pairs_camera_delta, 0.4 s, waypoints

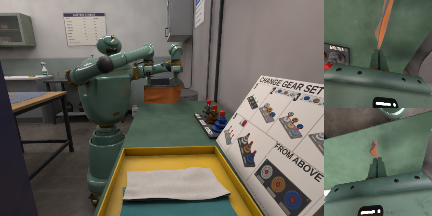R -84 -152 1150, 2 97 25, -3 -25 97, 2. L 90 -157 1159, 2 96 26, -4 -26 96, 2. Base. Camera 322, -1 -97 -26

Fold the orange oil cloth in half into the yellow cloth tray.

R: position x=+0 y=+0 z=-1 grip=+2 | L: position x=+0 y=+0 z=-1 grip=-2 | base forward=+11 left=-11 turn_left=+0.1
